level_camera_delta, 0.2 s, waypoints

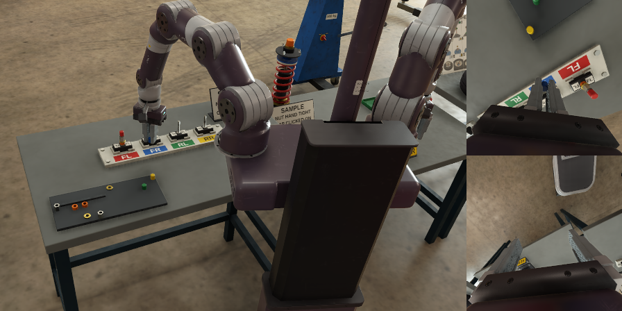R 606 784 1208, 0 100 0, -99 0 -12, 94. L -190 916 1270, 0 100 -1, -96 0 28, 13. Base. Camera 1013, 6 60 80, 100 -9 0

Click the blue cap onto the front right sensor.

R500500500500500500500 L494488551501480500487 B500499500
